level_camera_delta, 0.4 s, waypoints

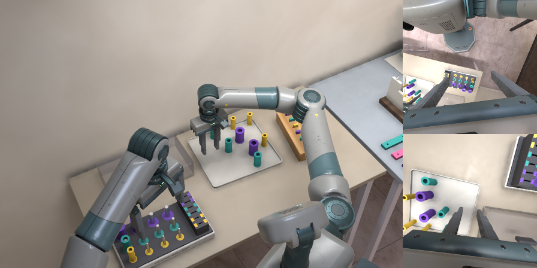R -24 1422 1234, 0 100 -1, -88 -1 -47, 43. L -143 1062 704, 0 100 0, -65 0 -76, 128. Base. Camera 1550, -3 74 68, 100 4 0

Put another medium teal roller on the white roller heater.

R569523587501505500500 L500500500 B500500500
